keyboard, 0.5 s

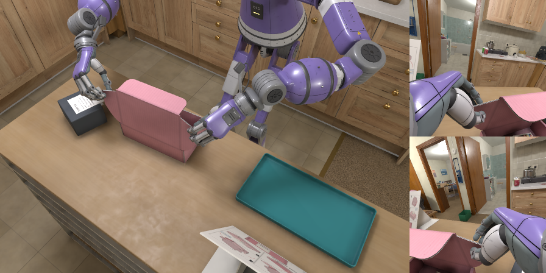R -295 686 708, 57 72 -40, -47 -10 -87, 14, tips 15 34 123, 21 63 124, 4 63 125, -13 65 121. L -26 684 565, -65 71 27, 48 11 87, 14, tips 15 -34 123, 21 -61 124, 4 -65 124, -12 -65 122. Base. Camera 864, 0 79 62, 100 0 0

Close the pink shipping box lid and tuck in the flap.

R> d4 f5 s2 z2 thumb -1 -1 2 index 0 -1 1 middle 0 -2 1 ring 0 -2 0 L> a4 f5 w2 z3 thumb -1 6 3 index 0 -4 1 middle 0 1 1 ring 0 3 0
